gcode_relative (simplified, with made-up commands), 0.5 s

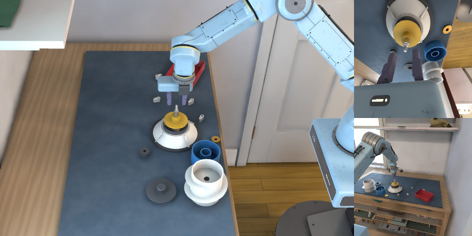R 638 -73 162, 0 0 -100, -100 -2 0, 35. Base. Camera 732 1052 1158, -5 -72 -69, -100 4 4

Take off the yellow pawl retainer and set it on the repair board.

G91 G1 X-0.2 Y-0.3 Z-45.7
